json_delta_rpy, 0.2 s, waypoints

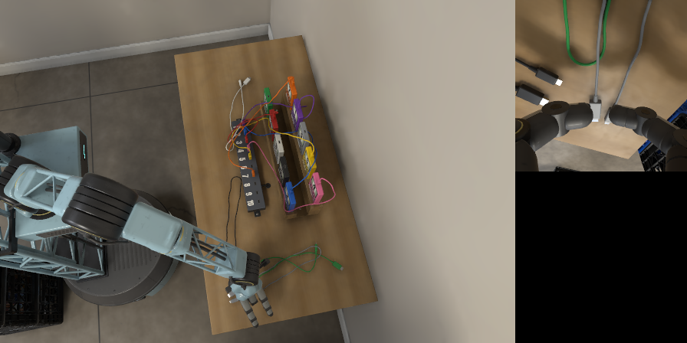R 620 -392 49, -10 -10 -99, 39 -92 6, 16, tips 0 -21 158, 30 124 158, 0 18 161, -30 125 157. Base. Camera 659 -485 1420, 7 34 -94, 98 -20 0

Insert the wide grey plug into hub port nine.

{"arm": {"position": {"x": -4.1, "y": 0.8, "z": -14.7}, "thumb": {"thumb_x": 0.0, "thumb_y": -0.2, "thumb_z": 0.4}, "index": {"index_x": 0.0, "index_y": 0.7, "index_z": -0.3}, "middle": {"middle_x": 0.0, "middle_y": 0.0, "middle_z": -0.1}, "ring": {"ring_x": 0.0, "ring_y": 0.0, "ring_z": 0.1}}, "base": {"forward": -0.1, "left": 0.0, "turn_left": 0.0}}
